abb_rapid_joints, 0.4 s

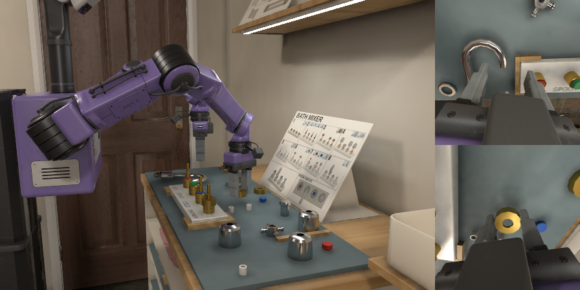R joints 121 6 43 82 -27 -70 -51, 542 -45 51, 0 0 -100, 87 49 0, 40. L joints 129 43 54 112 -40 -90 74, 459 172 123, 0 0 -100, -15 -99 0, 60. Torso joints 721. Base. Camera 226 -1140 395, 22 96 -17, 98 -22 -1
T_ROB_R: MoveAbsJ [121.4,6.5,43.1,81.5,-27.0,-70.4,-50.9], vmax, fine, tool0;
T_ROB_R: g_MoveTo 40.2;
T_ROB_L: MoveAbsJ [129.3,43.3,54.5,111.9,-39.6,-89.6,74.2], vmax, fine, tool0;
T_ROB_L: g_MoveTo 59.7;
Set_torso [721.4];
Set_base [0.0,0.0,0.0];

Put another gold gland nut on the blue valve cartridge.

T_ROB_R: MoveAbsJ [124.2,17.3,53.1,93.4,-33.3,-79.0,-83.7], vmax, fine, tool0;
T_ROB_R: g_MoveTo 30.2;
T_ROB_L: MoveAbsJ [129.3,43.3,54.5,111.9,-39.7,-89.6,74.2], vmax, fine, tool0;
Set_base [0.1,0.0,0.0];
